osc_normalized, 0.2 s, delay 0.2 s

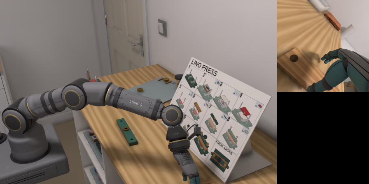R 461 -478 983, 0 0 -100, -18 -98 0, 72, tips 13 -3 104, 20 81 105, 6 81 105. Base. Camera 64 -1092 1652, 35 83 -43, 91 -42 -7

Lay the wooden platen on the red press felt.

[-0.009, 0.015, -0.058, 0.001, -0.007, 0.000, -0.79, 0.000, 0.000, 0.000, 0.000, 0.000, 0.000, 0.000, 0.000, 0.000, 0.000, 0.000, 0.000]
